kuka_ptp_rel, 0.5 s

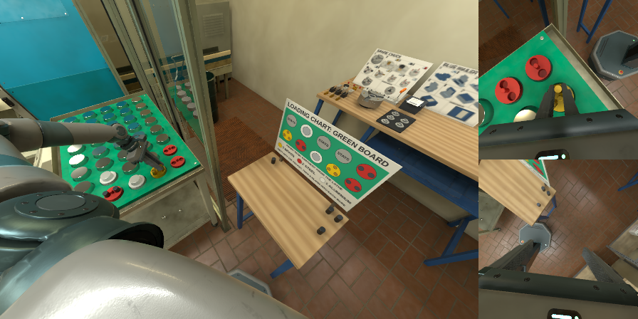R joints 130 75 -95 139 -57 104 -113, 333 -358 485, 0 0 -100, 0 -100 0, 128. L joints 43 87 -81 84 120 -44 -80, 431 636 70, 21 -31 -93, -84 -54 -1, 19. Torso joints 942. Base. Head 25 50. Camera 123 34 762, 58 27 -77, 42 -91 0

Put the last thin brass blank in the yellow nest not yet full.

L: PTP_REL {A1 -0.75, A2 -0.95, A3 -0.18, A4 -1.19, A5 0.66, A6 0.68, A7 -1.01}
L: GRIP(0.0)
